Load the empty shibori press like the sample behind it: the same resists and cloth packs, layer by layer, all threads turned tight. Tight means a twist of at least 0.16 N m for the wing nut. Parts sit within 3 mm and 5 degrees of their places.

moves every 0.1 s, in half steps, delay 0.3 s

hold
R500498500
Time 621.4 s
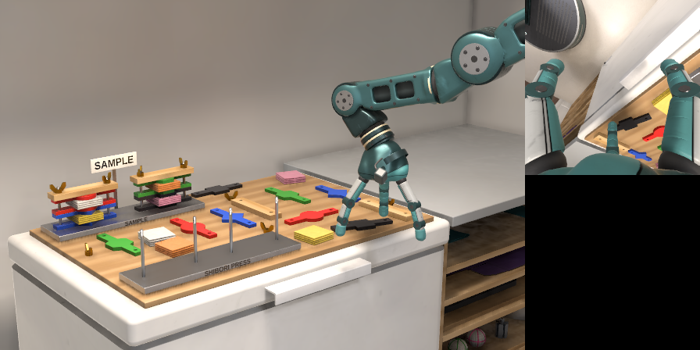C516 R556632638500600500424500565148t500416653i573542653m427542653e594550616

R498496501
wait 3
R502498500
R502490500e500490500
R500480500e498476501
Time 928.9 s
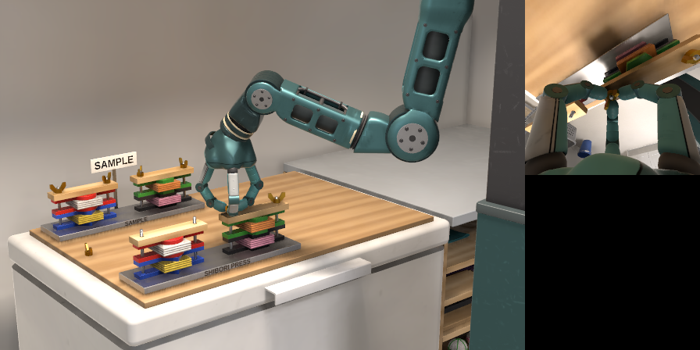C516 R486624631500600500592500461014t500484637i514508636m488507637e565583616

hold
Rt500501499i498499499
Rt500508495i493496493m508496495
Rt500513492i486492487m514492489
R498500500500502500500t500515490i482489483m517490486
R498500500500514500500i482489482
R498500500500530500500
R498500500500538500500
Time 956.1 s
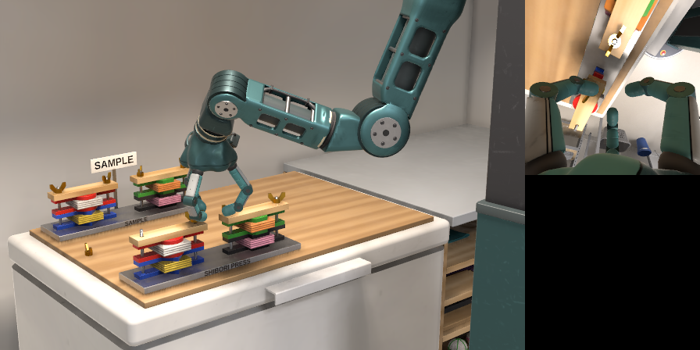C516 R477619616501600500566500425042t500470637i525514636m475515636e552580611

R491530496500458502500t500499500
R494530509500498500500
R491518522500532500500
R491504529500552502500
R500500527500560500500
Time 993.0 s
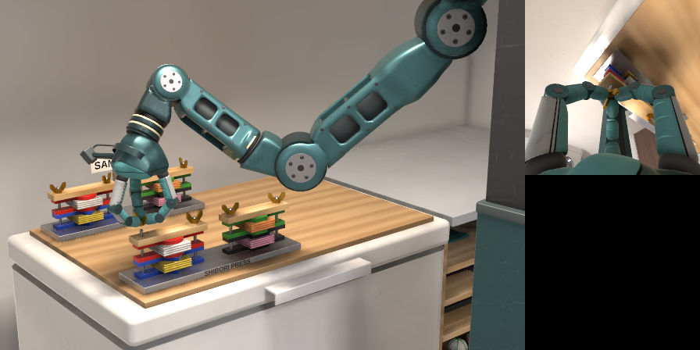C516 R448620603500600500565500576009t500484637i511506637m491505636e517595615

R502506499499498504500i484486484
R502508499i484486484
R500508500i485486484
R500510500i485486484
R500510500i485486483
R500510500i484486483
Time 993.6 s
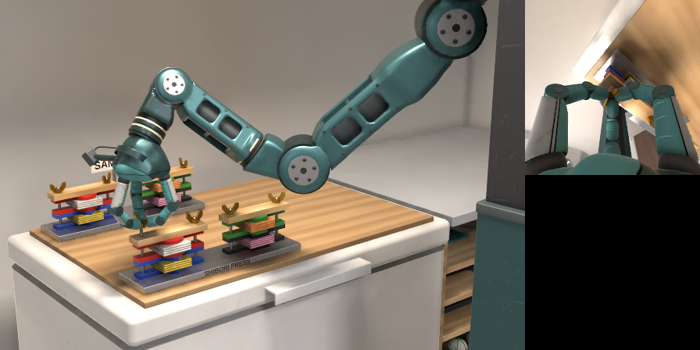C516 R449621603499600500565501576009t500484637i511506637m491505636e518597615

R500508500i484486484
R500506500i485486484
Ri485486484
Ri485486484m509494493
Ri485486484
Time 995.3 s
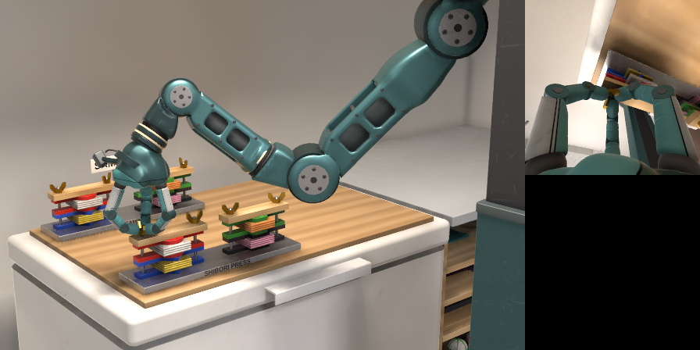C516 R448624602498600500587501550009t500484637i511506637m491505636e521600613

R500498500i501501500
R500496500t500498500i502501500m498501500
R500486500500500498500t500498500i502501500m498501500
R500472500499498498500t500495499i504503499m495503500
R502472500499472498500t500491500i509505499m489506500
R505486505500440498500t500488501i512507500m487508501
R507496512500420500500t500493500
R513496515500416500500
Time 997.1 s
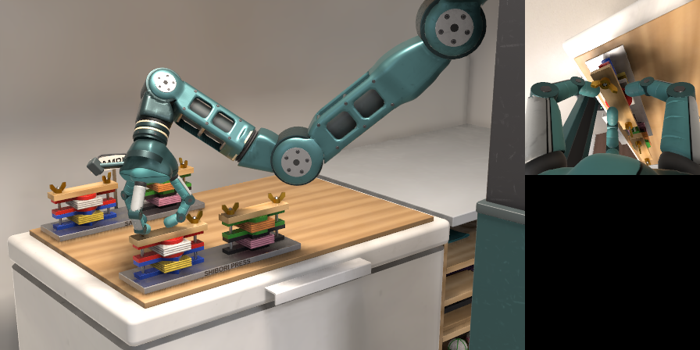C516 R451623605500600500537500593041t500471636i525514637m475514637e516594618

R505500522500560500500
R516500520500558500500t500501500
R510488517500526500500
R499474512502482500500
R499470506502442500500t500503499
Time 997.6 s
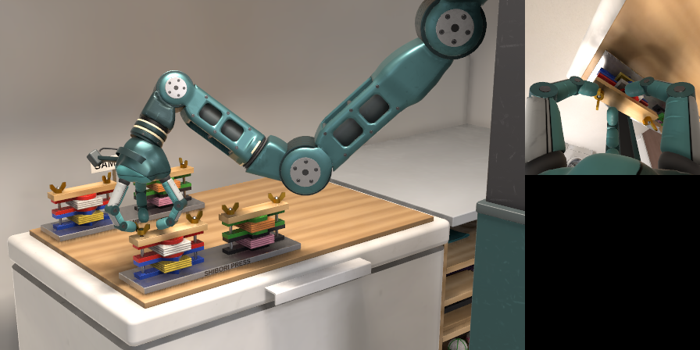C516 R449623608500600499576500565042t500470637i525514637m475514637e519598617

R511478496500418500500t500503499
R520492492500406500500
R521506491500406500500t500500499
R514522491499434498500t500499500
R503532495
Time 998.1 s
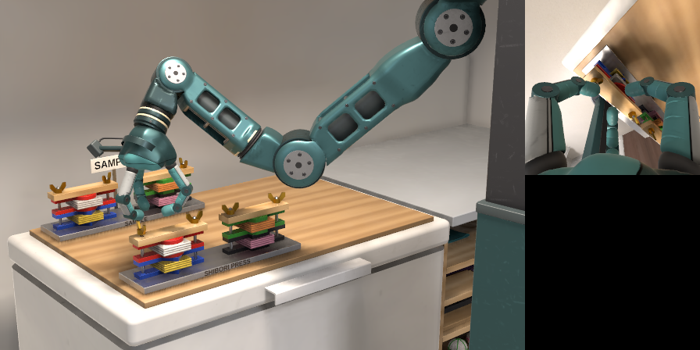C516 R452618609499600501541500591040t500472637i525514637m475514637e516594620

R490526489500514500500
R480512481500544500500
R475500484500558500500
R477500494500560500500
R484500506500560502500
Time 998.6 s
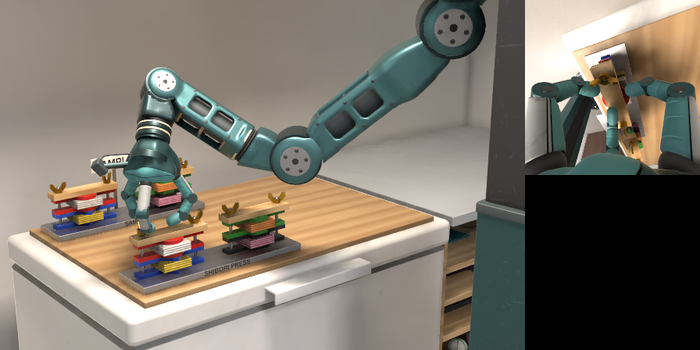C516 R452623606500600500526500596041t500472636i525514637m475514637e516594619

R492500517500560502500
R505500522500560500500
R516500520500558500500
R510488517500526500500
R499474512500482500500
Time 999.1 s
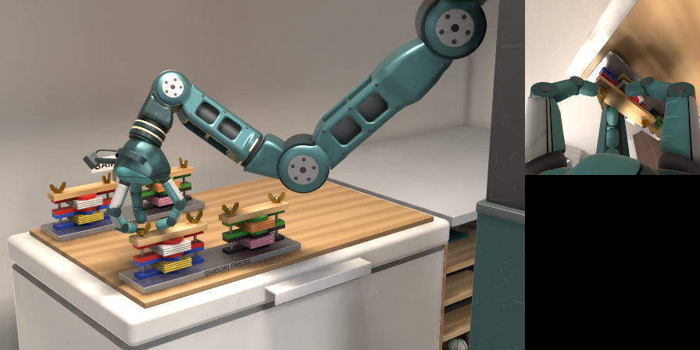C516 R449623607500600500572500569042t500470637i525514637m475514637e519598617

R499470504502442500500t500503499
R511478496500418500500
R520492492500406500500
R521506491500406500500t500499500
R514522491500434500500t500499500
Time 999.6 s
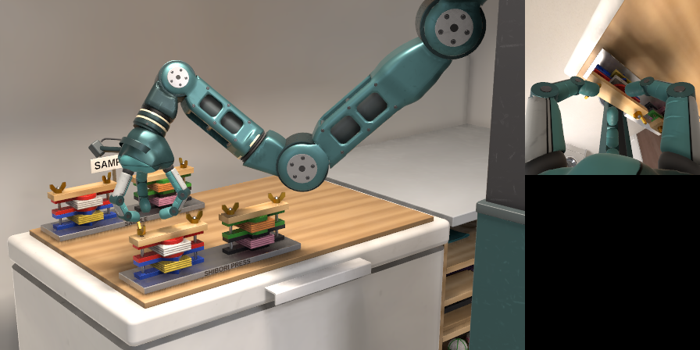C516 R450619609500600500563500578041t500471637i525514637m475514637e518597618

R503532495
R490526489499514498500
R478512480499544498500
R475500484500558500500
R479500495501560502500
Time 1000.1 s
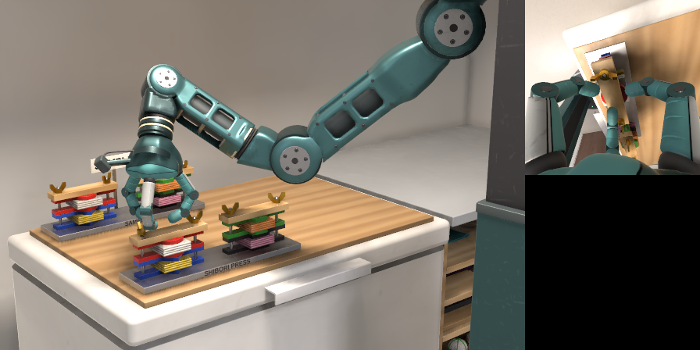C516 R454623608500600500513500599041t500471637i525514637m475514637e515593620

R484500506500560502500
R492500517500562500500
R505500522500562500500
R516500520500556500500t500501500
R510488517500524500500
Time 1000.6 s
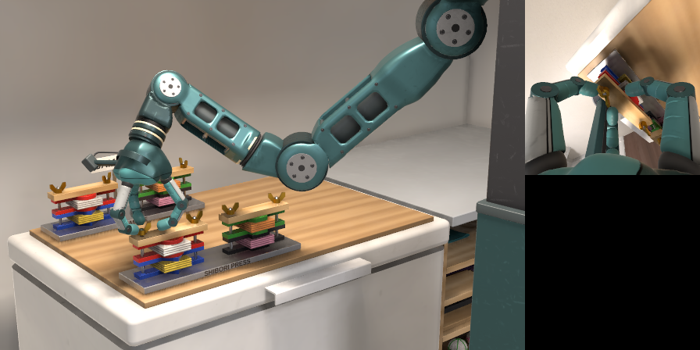C516 R449623606500600500560500580041t500471637i525514637m475514637e517596617

R497474512500482500500
R499470504502442500500t500503499
R513476497500418500500
R520492492500406500500
R521506491500406500500
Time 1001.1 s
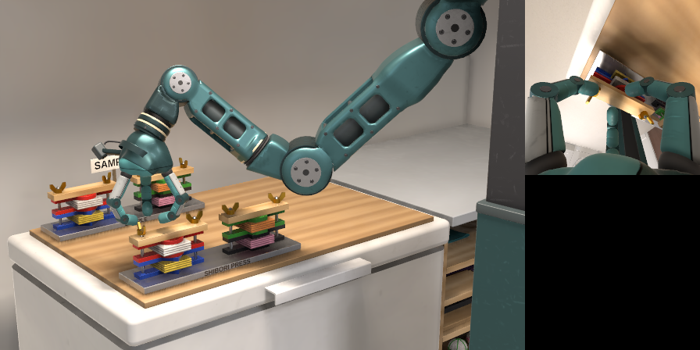C516 R450619610500600500568500573041t500471637i525514637m475514637e518596618

R514522491500434500500t500499500
R503532495
R490526489499514498500
R478512480499544498500
R475502484500558500500
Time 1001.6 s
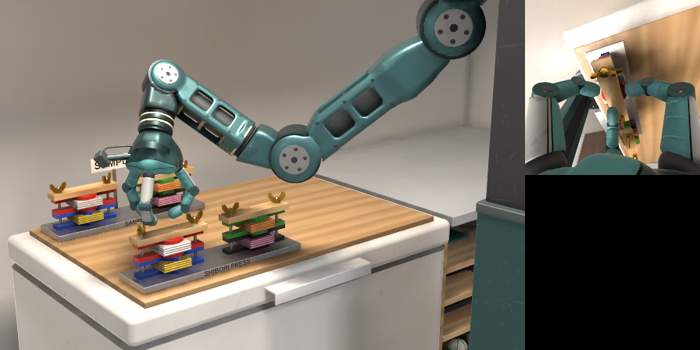C516 R454621608499600500513500599041t500471637i525514637m475514637e515593620

R479500495500560502500
R484500506500560502500
R492500517500562500500
R505500522500560500500
R516500520500558500500
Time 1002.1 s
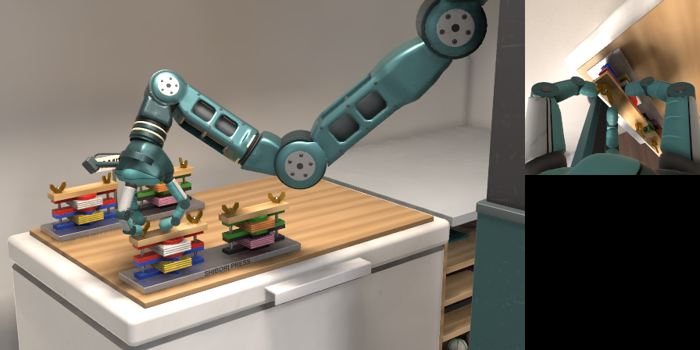C516 R449623605500600499551500586041t500471637i525514637m475514637e517595618

R510488517502524500500t500502499
R497474512502484500500
R492476508500474500500t500503499
R497488503t500503499
R500498500500496500500t500501500
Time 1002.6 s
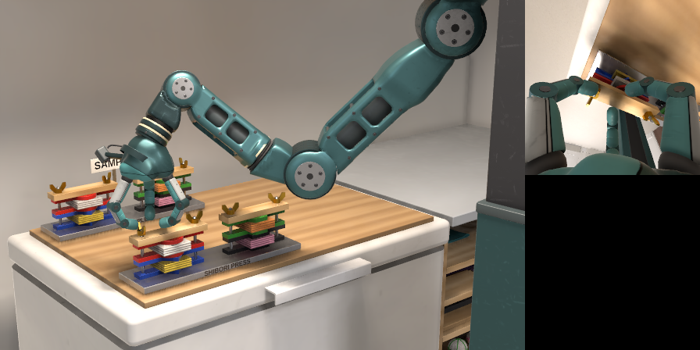C516 R450622609500600500579500561042t500469637i525514637m475514637e521600617

Rt500499500
Rt500499500
R500500498
hold
hold
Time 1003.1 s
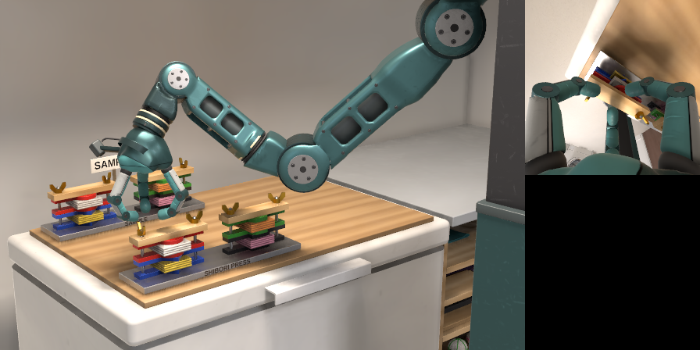C516 R449619610500600500573500568041t500471636i525514637m475514637e518597618

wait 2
R509494496500462500500
R518488492500424500500
R522496493500408502500
R520510492497414503500
R512524495498444500500
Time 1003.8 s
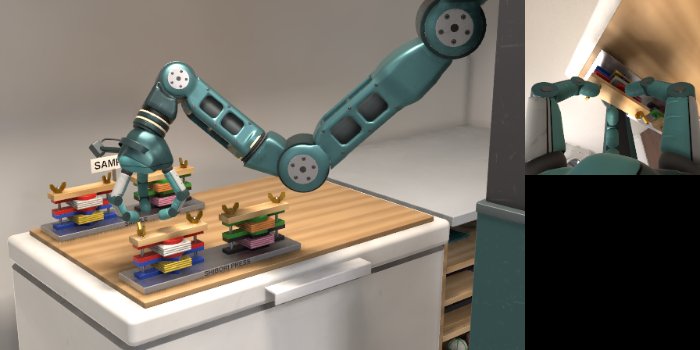C516 R450619609500600500566500575041t500471636i525514637m475514637e518596619

R499530494501478496500
R487524487503516497500
R476510480500546498500
R475500486500560500500
R478500497500560502500
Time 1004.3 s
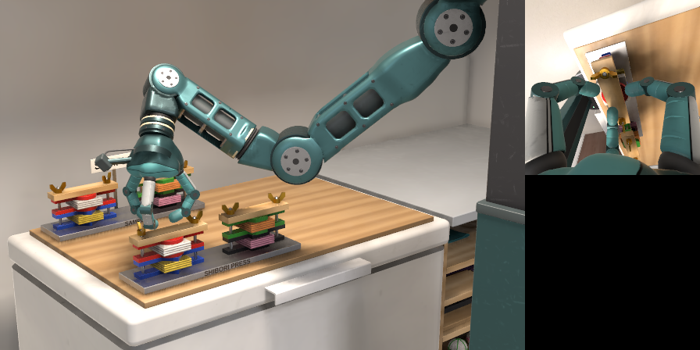C516 R454622608500600499514501599041t500471636i525514637m475514637e515594620

R486500509500560502500t500499501
R496500518500560500500
R508500520500560500500
R514498520502554500500
R508486516502518500500
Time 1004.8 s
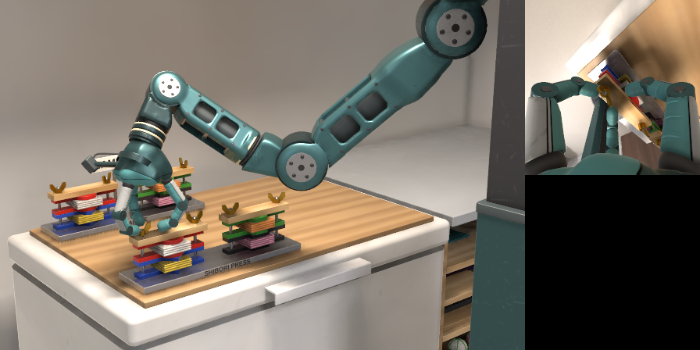C516 R449623605500600500558500582041t500471636i525514637m475514637e518596617

R499472512500474500500t500502499
R503470503500436500500
R514480495500414500500t500503499
R521494491498408501500t500501499
R520508492497414503500
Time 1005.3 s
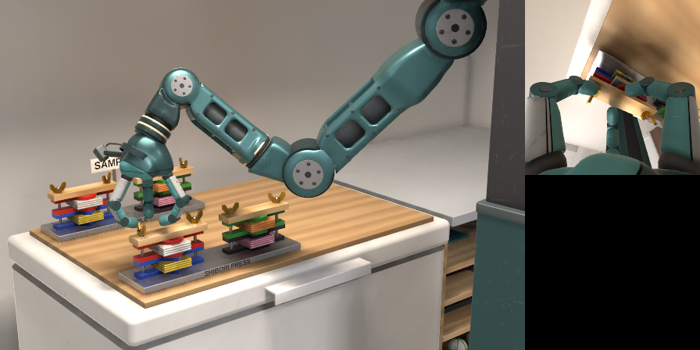C516 R450621609500600500576500565042t500469638i525514637m475514637e519598618

R512524495498444501500
R501534494501478496500
R487524487503516497500
R476508478502544499500
R475500484500560500500
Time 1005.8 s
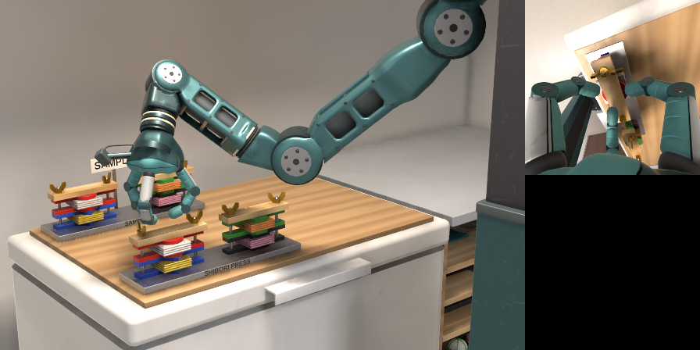C516 R454620608498600499515501599041t500471636i525514637m475514637e516594620

R478500497500562500500t500499501
R486500509500560502500
R493500519500560502500
R507502522500560500500
R516498520500554500500
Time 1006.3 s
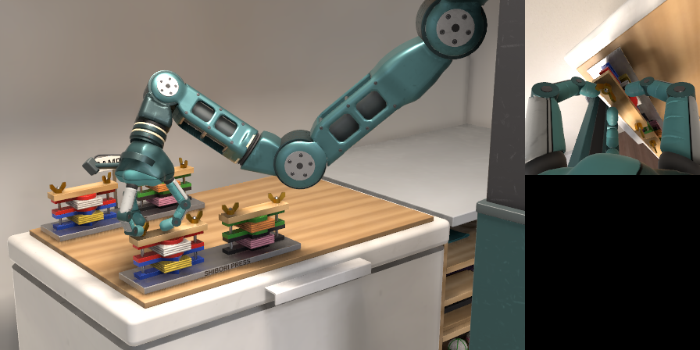C516 R450624605501600500549500587040t500472636i525514637m475514637e517595617

R509486514500516500500
R498472510500474500500
R501470504500436500500t500503499
R515480497500414500500
R523494491500408502500
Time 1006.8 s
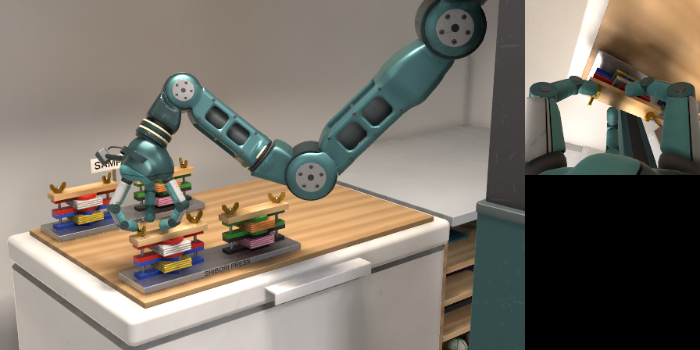C516 R450623609500600500580500560042t500469638i525514637m475514637e521599617

R521508491497416503500
R512524493498444501500
R499532494500478498500
R487524487503516497500
R476510480502546499500
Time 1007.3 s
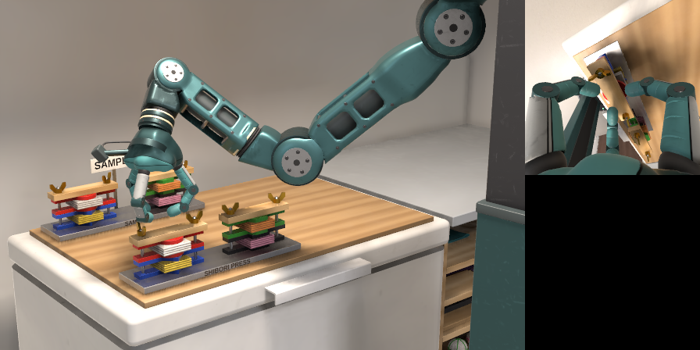C516 R454619608499600499524501597041t500472637i525514637m475514637e516594620

R475502486500560500500t500499500
R478500497500560500500
R486500509500560500500
R494500517500560502500t500499500
R508500520500562502500
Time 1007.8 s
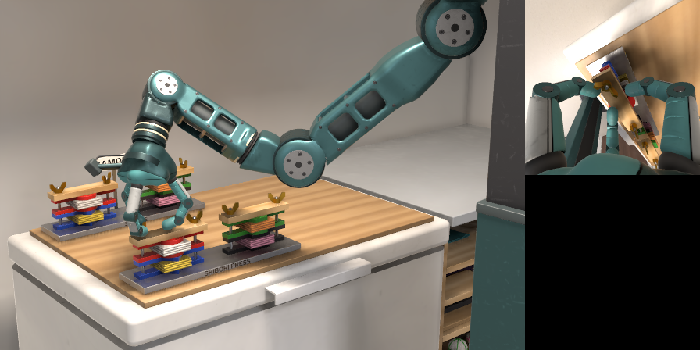C516 R450624605500600500544500590040t500472636i525514637m475514637e517595617

R516498520500554500500
R508486516500516500500
R497472512500472500500t500502499
R501470504500436500500t500503499
R515478495500414500500
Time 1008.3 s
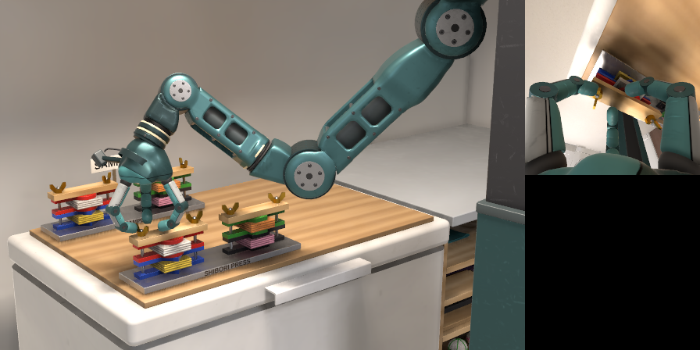C516 R450624608500600500580501560042t500469637i525514637m475514637e521600617

R523494491500408502500
R521510491497414503500
R512526493500444500500
R501532494503480497500
R489524487501526496500
